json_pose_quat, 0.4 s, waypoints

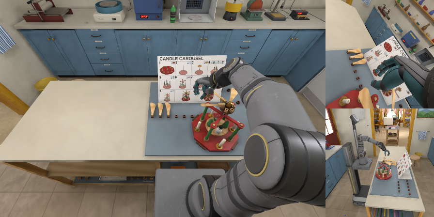R 449 -8 274, -4 2 -100, 90 44 -3, 20, tips 13 23 104, 20 56 105, 6 56 106. Base. Head 0 52. Camera 15 159 722, 62 0 -78, 0 -100 0
{"arm": {"position": [0.449, -0.008, 0.274], "rotation": [0.025, -0.530, -0.848, 0.003], "gripper": 0.020, "thumb": [0.013, 0.023, 0.104], "index": [0.020, 0.056, 0.105], "middle": [0.006, 0.056, 0.106]}, "base": [0.000, 0.000, 0.000], "head": [0.002, 0.901]}

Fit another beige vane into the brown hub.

{"arm": {"position": [0.488, 0.103, 0.182], "rotation": [0.028, -0.302, -0.953, 0.008], "gripper": 0.021}, "head": [0.000, 0.900]}
